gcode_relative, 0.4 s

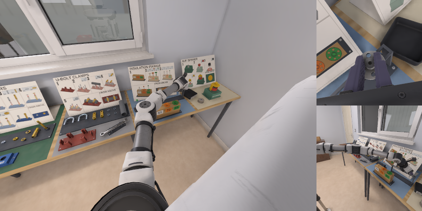R 787 -645 120, 51 -54 -67, -72 -69 0, 16. Base. Camera 239 -46 642, 61 -41 -68, -55 -83 0

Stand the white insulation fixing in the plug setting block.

G91 G1 X-2.0 Y8.0 Z63.4 A0.1 B0.2 C0.3 S0.0
